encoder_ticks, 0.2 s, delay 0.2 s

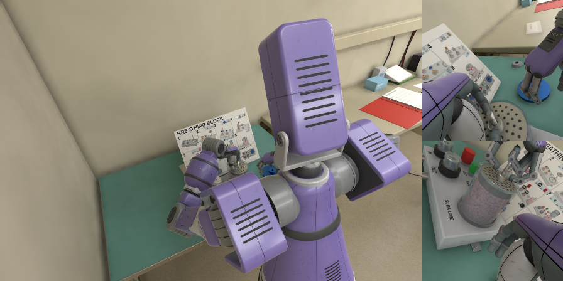R joints 33 69 -47 124 57 -47 8, 358 -197 88, -1 0 -100, 74 68 -1, 50, tips 15 14 124, 23 79 125, 7 79 125, -10 40 66. L joints 49 18 -44 106 51 -79 16, 414 -56 156, -19 -20 -96, -70 71 0, 15, tips 18 -26 107, 18 -67 108, 6 -44 64, -10 -42 57. Torso joints 530. Base. Camera -256 347 910, 73 -31 -61, -43 -90 -7
2427,2830,1509,3461,2694,1510,2140,50,15,14,124,23,79,125,7,79,125,-10,40,66,2605,2257,1545,3250,2630,1154,2228,15,18,-26,107,18,-67,108,6,-44,64,-10,-42,57,530,0,0,2048

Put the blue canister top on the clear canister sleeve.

2436,2826,1534,3321,2723,1547,2143,49,15,14,124,23,79,125,7,79,125,-10,40,66,2646,2296,1586,3316,2656,1081,2277,20,17,-22,106,17,-70,108,6,-44,74,-10,-40,66,530,0,0,2048
